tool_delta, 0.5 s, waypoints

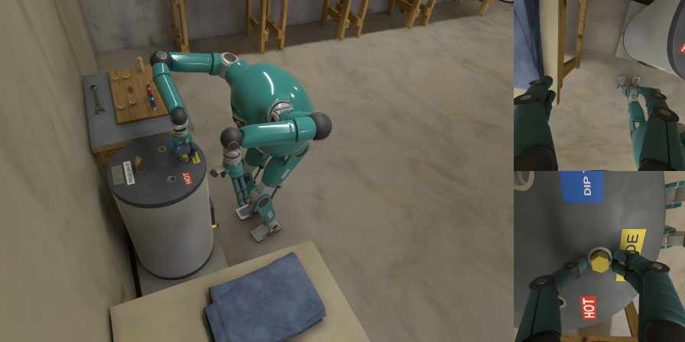R -303 1184 1203, 0 100 0, 90 1 43, 34, tips 0 -26 145, 12 25 146, -12 25 146. L -55 971 833, 0 100 0, -52 0 85, 126, tips 0 75 145, 12 -74 147, -12 -74 147. Base. Camera 2001, 2 73 69, 100 -3 0

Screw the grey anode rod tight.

R498501500500499401483t500506500i500494500m500494500 L500500500 B500500500
